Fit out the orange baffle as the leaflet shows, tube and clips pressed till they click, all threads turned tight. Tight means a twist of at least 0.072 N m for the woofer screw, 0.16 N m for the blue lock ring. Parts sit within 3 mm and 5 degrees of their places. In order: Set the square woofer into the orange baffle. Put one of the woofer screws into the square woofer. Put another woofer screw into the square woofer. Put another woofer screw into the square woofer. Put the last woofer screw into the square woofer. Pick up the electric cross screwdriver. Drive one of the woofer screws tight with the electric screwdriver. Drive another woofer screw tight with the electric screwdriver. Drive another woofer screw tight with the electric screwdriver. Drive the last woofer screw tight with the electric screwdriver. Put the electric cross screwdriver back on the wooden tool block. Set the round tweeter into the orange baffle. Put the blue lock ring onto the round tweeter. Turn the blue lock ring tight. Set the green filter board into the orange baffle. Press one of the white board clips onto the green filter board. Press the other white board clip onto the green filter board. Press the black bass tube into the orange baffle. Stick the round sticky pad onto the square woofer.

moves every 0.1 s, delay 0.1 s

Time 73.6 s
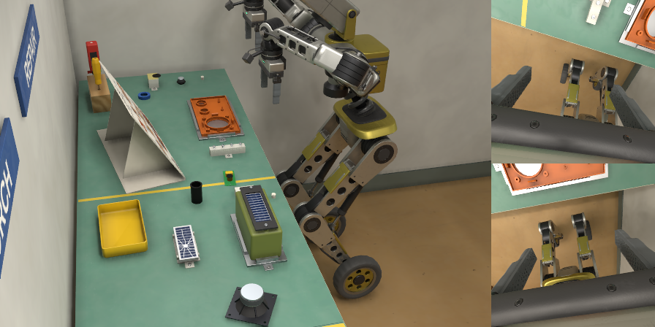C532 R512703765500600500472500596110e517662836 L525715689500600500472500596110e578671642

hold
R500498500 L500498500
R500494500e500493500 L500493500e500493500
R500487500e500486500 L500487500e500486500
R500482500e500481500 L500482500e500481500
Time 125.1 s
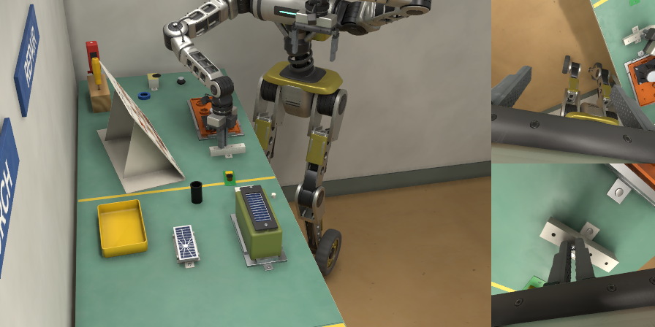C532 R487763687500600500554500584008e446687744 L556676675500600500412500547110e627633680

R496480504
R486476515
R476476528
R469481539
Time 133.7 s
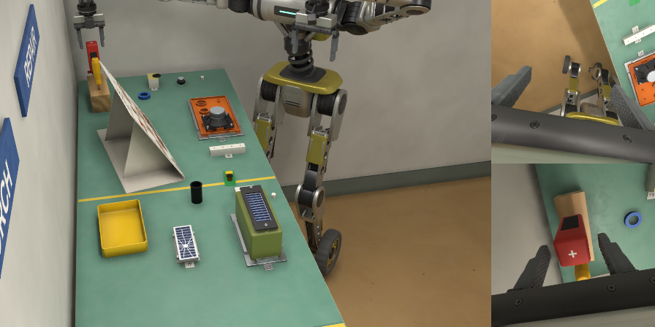C532 R361719792500600500595500531067e430668813 L556676675500600500412500547110e627633680

R500518500
R500510500
hold
hold
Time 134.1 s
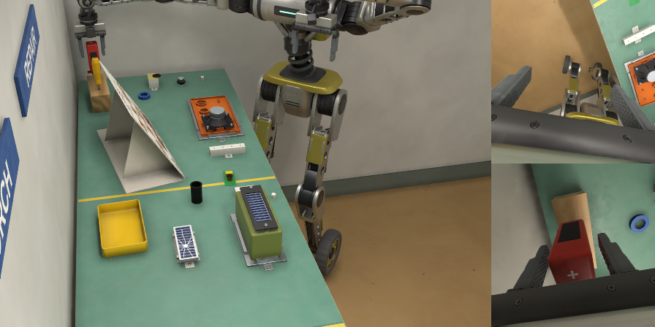C532 R360727793500600500595500531067e430669814 L556676675500600500412500547110e627633680

R500499499500500500460
R500499500500500500460
R500500500500500500460
R500500500500500500460
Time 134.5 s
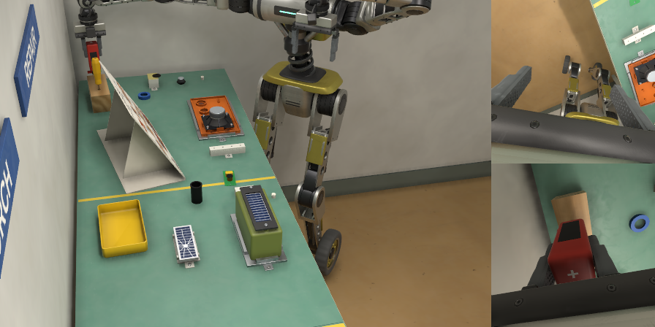C532 R361727792500600500595500531042e430669813 L556676675500600500412500547110e627633680

R500500500500500500490
R500500500500500500490
R500500500500500500490
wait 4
R500489500
R500477500
R500465500
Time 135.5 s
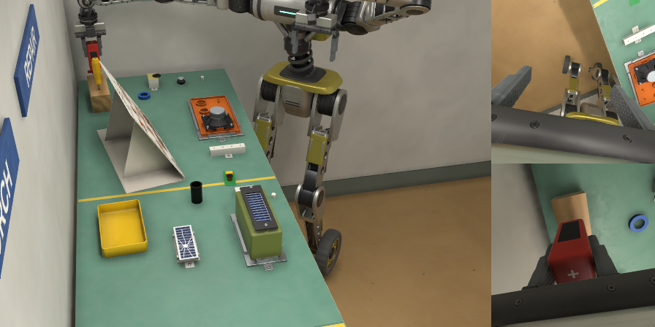C532 R361725792500600500595500531042e430669813 L556676675500600500412500547110e627633680

R500458499
R500463499
R501474500
R500487500
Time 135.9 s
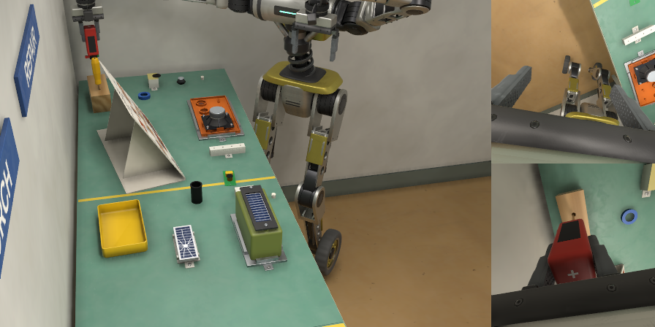C532 R361709792500600500595500531042e429666812 L556676675500600500412500547110e627632680

R500495500
hold
hold
B499500500
B490500500
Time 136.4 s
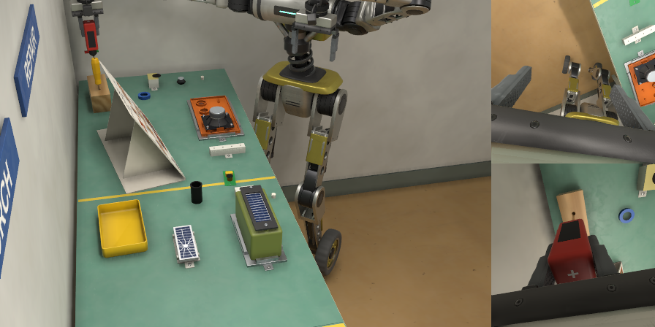C532 R361706792500600500595500531042e429665811 L556676675500600500412500547110e627632680

B477500500
B466500500
B466500500
B477500500
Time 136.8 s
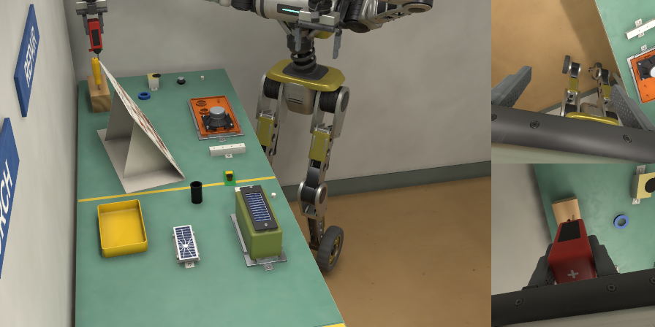C532 R365706800500600500595500531042e433665818 L560676683500600500412500547110e631633687

hold
hold
hold
hold
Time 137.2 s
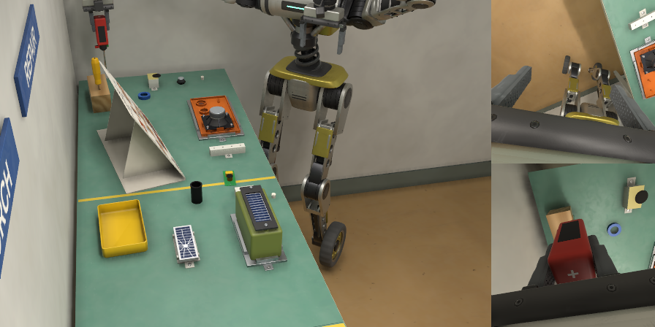C532 R367706805500600500595500531042e436665824 L563676688500600500412500547110e634633693

hold
hold
hold
R506494493
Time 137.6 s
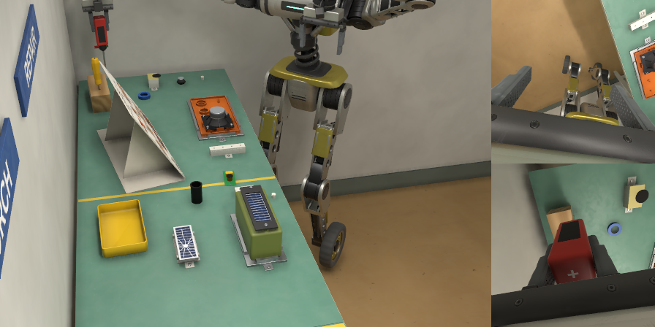C532 R367706805500600500595500531042e436665824 L562676688500600500412500547110e634633692

R512490483
R521492470500501500500
R528496460
R534499455
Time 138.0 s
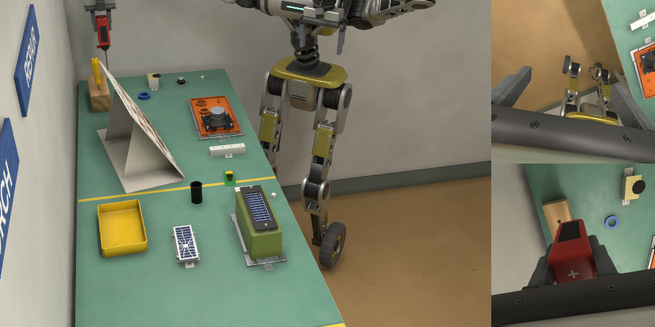C532 R372704798500600500595500530042e437665826 L562676688500600500412500547110e634632692

R537500452500501499500
R538502452
R539503452499501500500
R540504454499502500500
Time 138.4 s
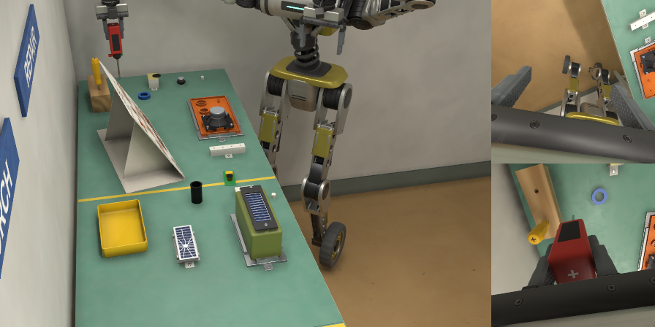C532 R388704777500600501596500529042e437666827 L563676688500600500412500547110e634632692

R542505456
R543505457
R544505458500501500500e497497482
R547505461
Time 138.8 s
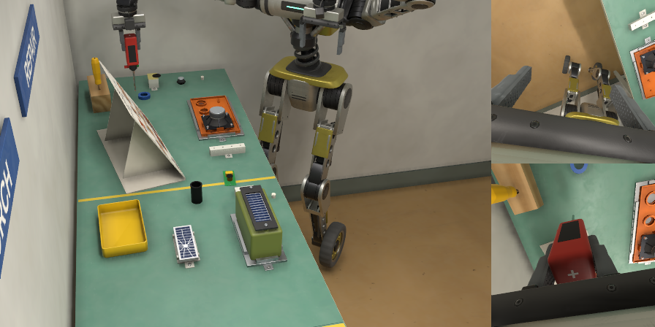C532 R406707758500600500596500528042e435667822 L562676688500600500412500547110e634632692

R548505463500501499500
R549506466500502499500
R551506467
R552506469499501500500
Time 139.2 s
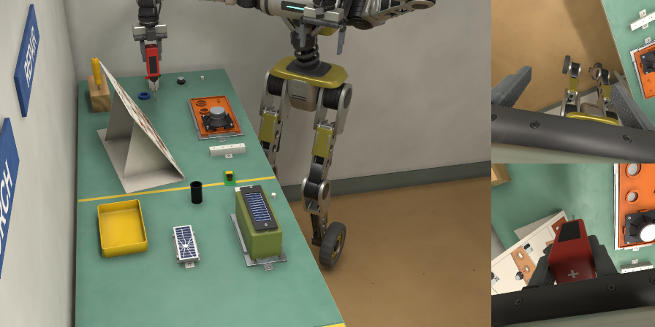C532 R427710741500600501597500526042e434666812 L563676688500600500412500547110e634632692

R552505471e500497470
R553505473500501500500
R554505474
R552506476500501499500
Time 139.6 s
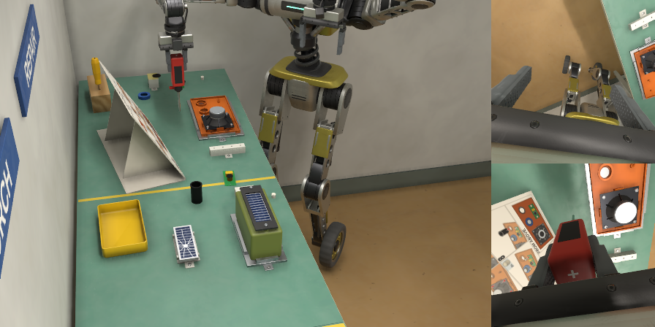C532 R450713728500600500597500524042e433666798 L563676688500600500412500547110e634632692

R547505478
R536503484
R524501490
R512500495
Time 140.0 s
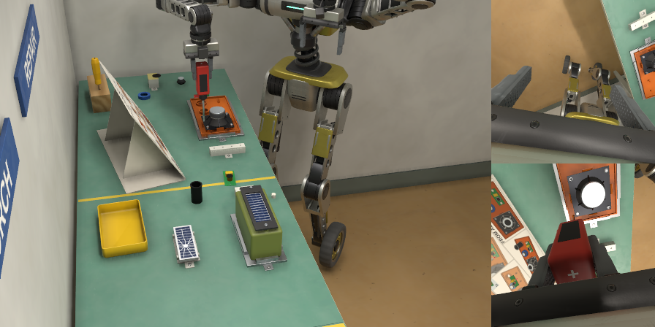C532 R470715719500600500597500523042e436667782 L563676688500600500412500547110e634632692

hold
hold
hold
hold
R498504503500500501500
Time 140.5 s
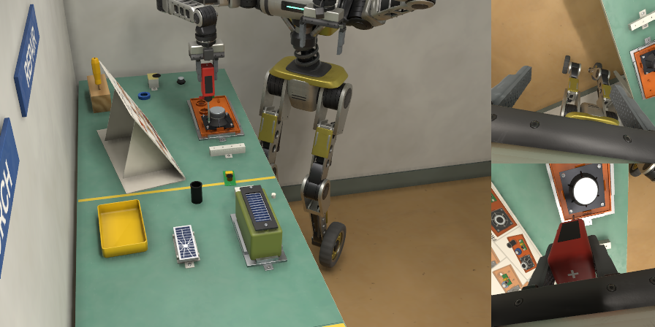C532 R473716717500600500597500523042e437667780 L563676688500600500412500547110e634632692

R497509506
R498511505
R499509502
R499508501
